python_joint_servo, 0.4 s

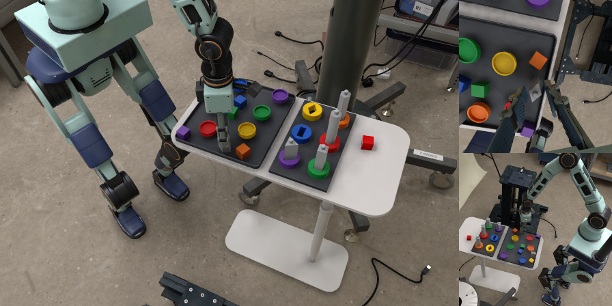R joints 0 42 14 118 -24 23 -12, 441 85 771, 0 0 -100, 71 -71 0, 34. Torso joints 342. Base. Camera 933 -329 1519, -46 40 -79, 71 70 -6
arm.servo_j([-0.003, 0.736, 0.238, 2.055, -0.423, 0.399, -0.209])
arm.gripper.move(0.034)
torso.move(0.342)
base.move(0.000, 0.000, 0.000)

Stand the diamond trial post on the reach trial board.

arm.servo_j([-0.019, 0.768, 0.219, 2.047, -0.434, 0.372, -0.199])
arm.gripper.move(0.000)
